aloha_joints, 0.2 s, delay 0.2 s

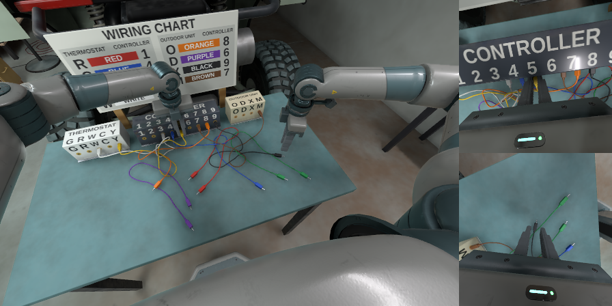R joints 77 67 -91 124 -102 83 -4, 468 -354 78, 0 0 -100, -89 46 0, 25. L joints 85 10 -102 76 -97 75 -112, 678 -4 48, 8 0 -100, 0 -100 0, 11. Torso joints 720. Base. Camera 122 -25 634, 55 -18 -82, -32 -95 0
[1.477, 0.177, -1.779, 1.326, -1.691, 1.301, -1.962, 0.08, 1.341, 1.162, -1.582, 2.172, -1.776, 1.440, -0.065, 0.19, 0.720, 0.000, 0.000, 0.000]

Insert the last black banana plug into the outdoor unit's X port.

[1.479, 0.163, -1.783, 1.273, -1.731, 1.268, -1.987, 0.00, 1.285, 1.129, -1.600, 2.120, -1.829, 1.391, -0.022, 0.17, 0.720, -0.001, 0.000, 0.000]
